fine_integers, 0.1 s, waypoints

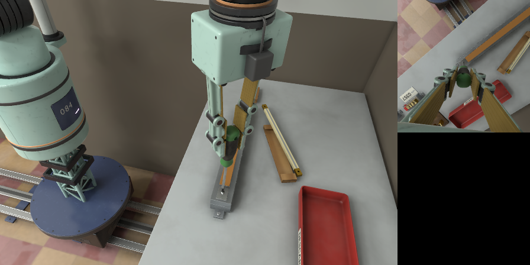R 768 -257 223, 0 0 -100, 72 69 0, 32. Camera 815 -641 600, -20 70 -68, 96 27 -1
76821,-25687,22311,-12312,-28883,51,3221

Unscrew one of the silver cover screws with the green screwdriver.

76852,-25787,22311,-17367,-26150,45,15
